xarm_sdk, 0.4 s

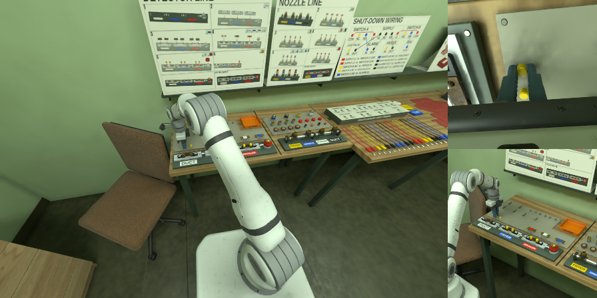R 658 273 6, 0 0 -100, 100 5 0, 13. Camera 3 138 627, 69 -11 -72, -15 -99 0
arm.set_servo_cartesian([657.9, 272.9, 5.9, 180.0, -0.2, 92.8])
arm.set_gripper_position(100)

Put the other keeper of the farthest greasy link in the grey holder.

arm.set_servo_cartesian([658.1, 272.9, 3.6, 180.0, -0.2, 92.8])
arm.set_gripper_position(215)
